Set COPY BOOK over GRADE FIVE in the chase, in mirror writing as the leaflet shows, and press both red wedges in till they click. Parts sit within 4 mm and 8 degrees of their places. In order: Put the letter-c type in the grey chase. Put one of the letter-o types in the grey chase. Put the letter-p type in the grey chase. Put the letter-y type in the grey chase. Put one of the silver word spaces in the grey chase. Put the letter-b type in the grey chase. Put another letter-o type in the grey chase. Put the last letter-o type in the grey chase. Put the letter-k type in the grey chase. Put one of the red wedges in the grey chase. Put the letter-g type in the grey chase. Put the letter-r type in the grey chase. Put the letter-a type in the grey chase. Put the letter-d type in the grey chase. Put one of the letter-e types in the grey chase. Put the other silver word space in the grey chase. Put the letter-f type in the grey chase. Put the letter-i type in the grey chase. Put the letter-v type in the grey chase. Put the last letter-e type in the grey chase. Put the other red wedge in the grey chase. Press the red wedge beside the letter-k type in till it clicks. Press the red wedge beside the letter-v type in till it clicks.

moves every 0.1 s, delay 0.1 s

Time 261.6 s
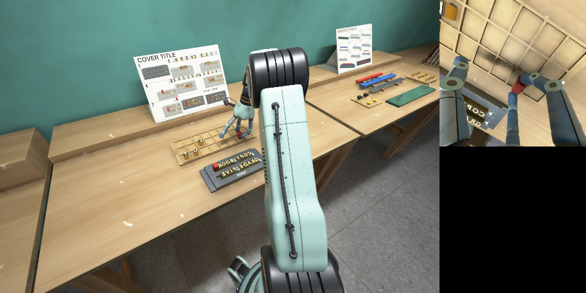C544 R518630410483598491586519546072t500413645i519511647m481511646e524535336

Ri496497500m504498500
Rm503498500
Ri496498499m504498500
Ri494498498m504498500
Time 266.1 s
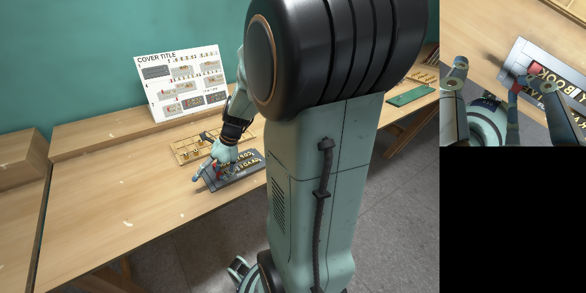C544 R496628351479597488586524545068t500413645i516509647m483509648e517510293

Ri499500500m506499497
Rm509499496
Rm510499496
Rm509500497
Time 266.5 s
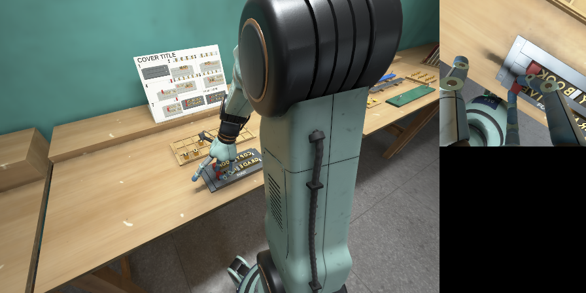C544 R495629351481597486586524544067t500413645i516508646m483509647e516511295

Rm509501498
Rm508501498
Ri504502499m498505499
Rm498504499
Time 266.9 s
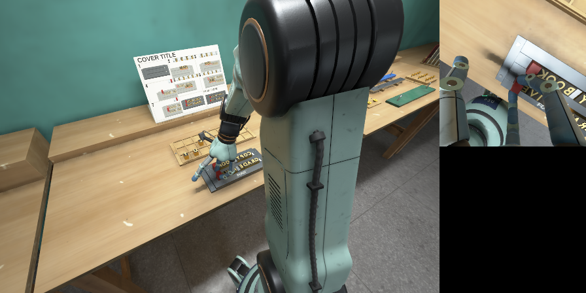C544 R495629351481597486587524544067t500413645i517508647m484510647e516511295

Rm497504499
Ri506503501m497502499
Ri508504503m495501499
Rm495500500
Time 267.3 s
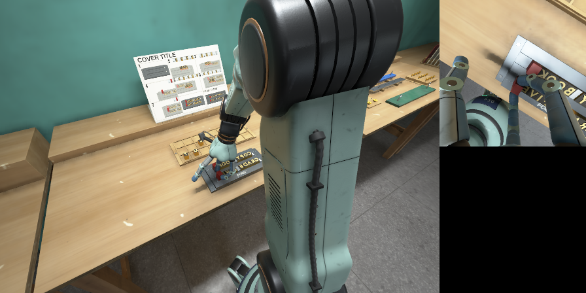C544 R495629351481597486587524544071t500413645i517508645m480513646e516511295

Ri508503503m497500501
Ri508503503m500499501
Ri509502503
hold
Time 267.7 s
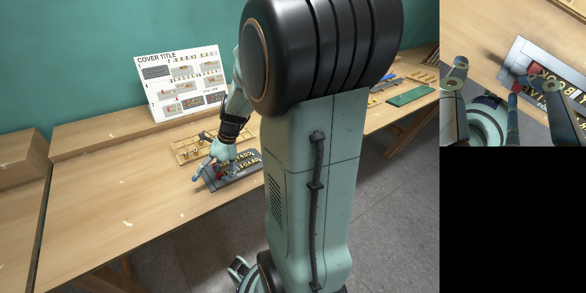C544 R495629351481597486586524544074t500413645i518509645m477513646e516511295

hold
hold
R499494502501500499500t500502501i510504503
R498486505502500497500i510506504
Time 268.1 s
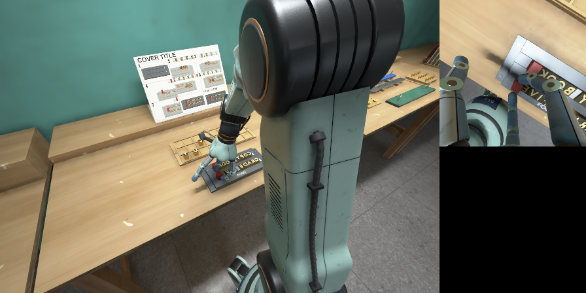C544 R495629351481597486587524544073t500413645i519508646m477513646e516511295

R496486513505499493500
R494491522508499490500i500503501
R494498522508499489500i494499498
R495502518507499490500i493498497
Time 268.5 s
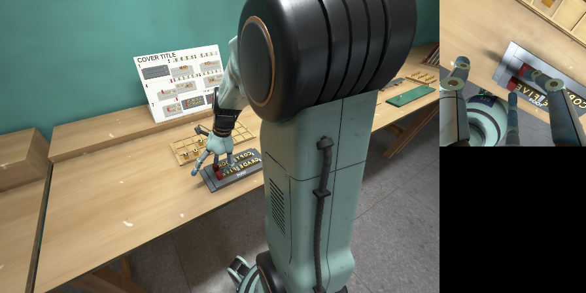C544 R494624357490599493588512546079t500414646i528514650m478513646e516510292

R497502510505500494500i494497497
hold
hold
Ri499500500m500501500
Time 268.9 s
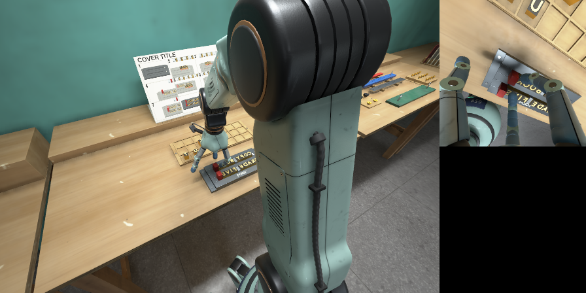C544 R493624362500600500588500547074t500414646i520511646m478513646e514511294

Rt500506501i491496500m509495500
Rt500515504i492496501m508496501
Rt500533508i492495501m508495501
Rt500534506i492495500m508495501
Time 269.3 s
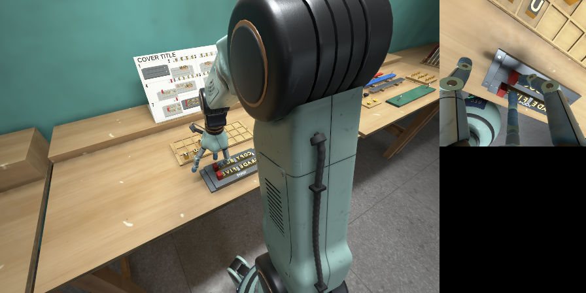C544 R493624362500600500588500547063t500420647i515509647m482510647e514511294

Rt500534502m509495499
Rt500533497
Rt500529496
Rt500524496
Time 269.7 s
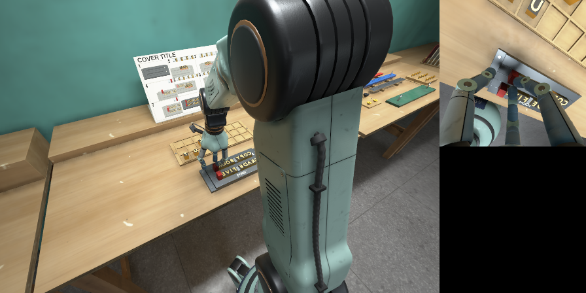C544 R493624362499600500588500547022t500462652i508505647m491505647e514511294

Rt500520496
hold
hold
hold
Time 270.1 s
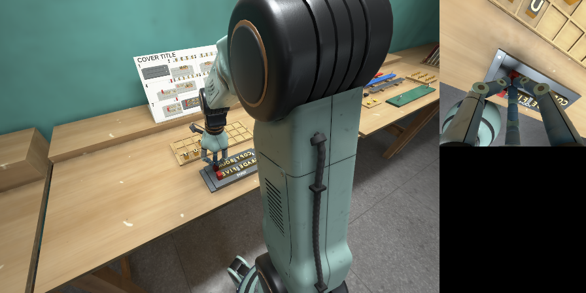C544 R493624362499600500588500547002t500491647i508504647m493504647e514511294

hold
R500503500
R501506500500499499500
R501507500
R500506500500500500500
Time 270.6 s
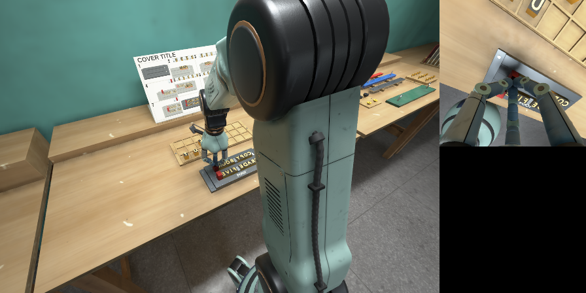C544 R493626362500600500588500548002t500491647i508504647m493505647e514511295

R500506500
R500508500i499500499m501499500
R499509499i499500500
R499510499i499501500m502500501
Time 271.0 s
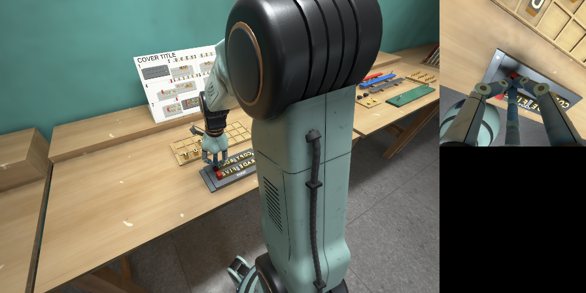C544 R493627362500600500588500548001t500491647i507503646m493504646e514512296

R499511500i498501501
R499510500i498502501m503500502
R499506500t500502499i497503502m504500502
R499501499t500501499i499501500m500501500
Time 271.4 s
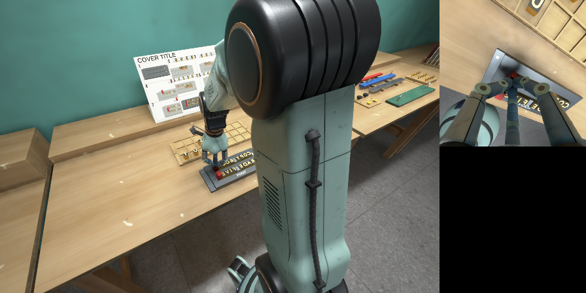C544 R493627362500600500588499548001t500491647i508503647m493504647e513512296

R499495500
R500491499m498501498
R502490494m500500499
R504494488
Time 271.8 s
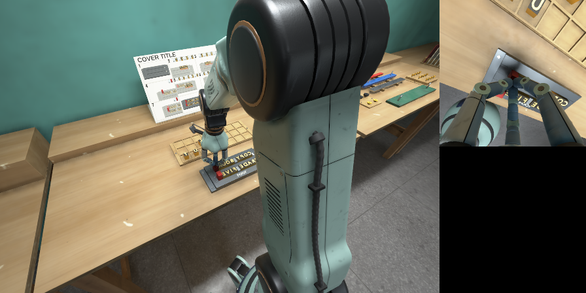C544 R494624361500600500588500548002t500491647i507505647m493505647e514511294

R507498482m501499500
R508501478i500499500
R506502483m501499500
R504504490
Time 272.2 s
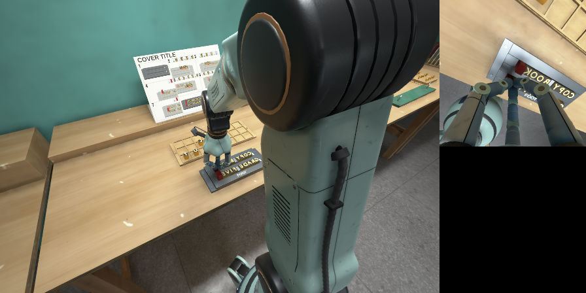C544 R496623355500600500588500548002t500492646i507505647m492505646e517509287

R502507496
R500507499
R499507500
R500506500
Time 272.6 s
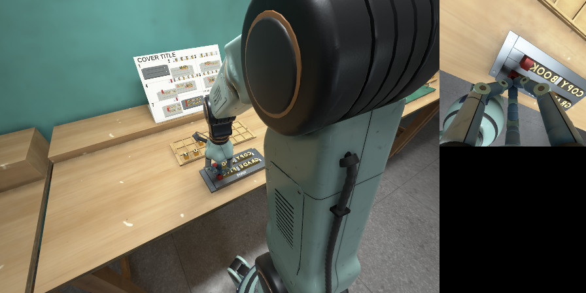C544 R497626352500600500588500548002t500491647i508504647m493505647e517509287

R500506500
R500508499i499500500
R500509499i498501500m501500501
R500510499m502500501
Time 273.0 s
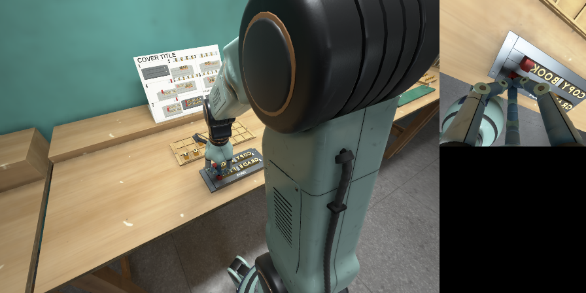C544 R497627352500600501588500548001t500491647i507503646m492504646e516509287

R500511499t500501500i498502501
Ri497503501m503501502
R499506500i496504502m503502502
R499501500
R499495500i499501499m499501499
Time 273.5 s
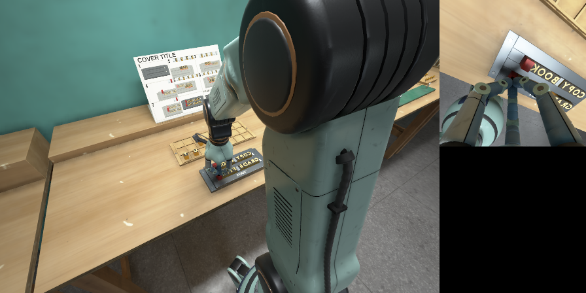C544 R497626352500600500588500548001t500491647i507504648m493504648e517509287

R500490500
R502488503
R503489507i500499499
R503491511m501499500
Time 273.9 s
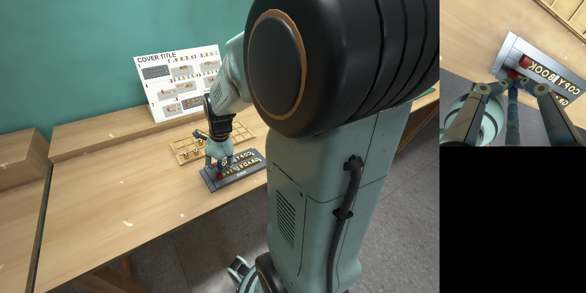C544 R497622353500600500588500548002t500492647i507505647m492505646e517508285

R503494511
R502497507
hold
hold
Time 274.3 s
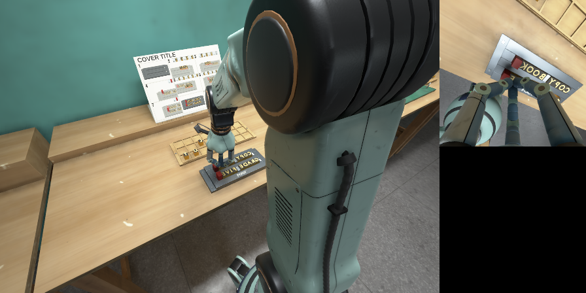C544 R498620356500600500588500548002t500492647i507505647m492505647e517509287

hold
Rt500490498i508505500m492505500
Rt500487500
Rt500472506i519511506m481511506
Rt500472506i519511506m481511506
Rt500472503i519511504m481511504
